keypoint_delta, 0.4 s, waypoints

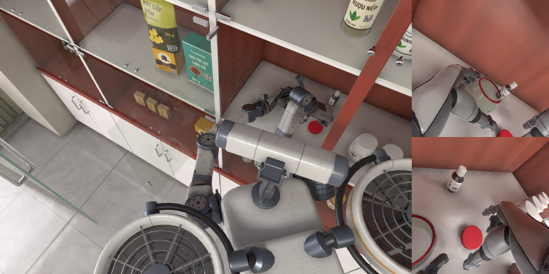R 378 1115 692, 0 100 1, 100 0 4, 71, tips 15 -12 123, 15 105 124, 6 43 75, -10 40 66, -21 38 60. L 314 1115 790, 96 22 -17, -17 0 -99, 96, tips 15 9 124, 21 -102 125, 4 -103 125, -13 -103 122, -28 -102 103. Camera 2466, -5 87 49, 100 6 0

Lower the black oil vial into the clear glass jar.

R517484500540500534474498508t500521501i500473502m500500500r500500500l501500500 L501496492509499512497490514t500503499i501497500m500497500r500497500l500498499
